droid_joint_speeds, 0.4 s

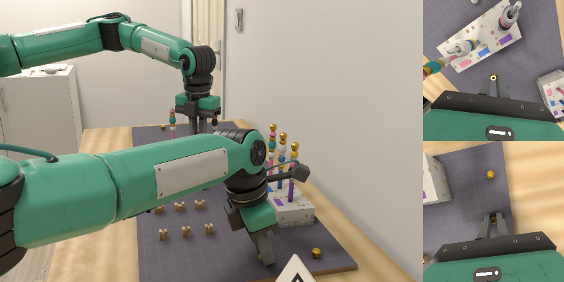R joints 87 51 -95 88 -102 71 -141, 703 -339 29, 27 0 -96, 1 -100 0, 15. L joints 101 21 -103 82 -79 82 -69, 652 63 99, 0 0 -100, 78 -63 0, 14. Torso joints 550. Base. Camera 497 -869 450, 19 92 -35, 98 -20 0

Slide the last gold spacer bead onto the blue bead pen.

[0.00, 0.00, 0.00, 0.00, 0.00, 0.00, 0.00, 0.90, 0.30, 0.22, 0.05, 0.05, 0.20, 0.23, 0.33, 0.91, 0.001, 0.000, 0.000, 0.000]
